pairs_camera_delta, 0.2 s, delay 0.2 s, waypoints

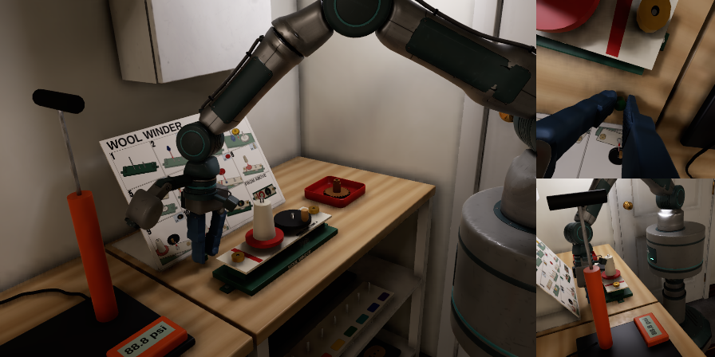R -143 163 937, -4 96 28, -66 18 -73, 16. Base. Camera 517, -6 -93 -37

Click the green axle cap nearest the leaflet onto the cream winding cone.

position x=+22 y=-116 z=-47 rotation rx=+0.1 ry=+0.2 rz=-0.4 grip=-8 | base forward=+1 left=+0 turn_left=+0.0
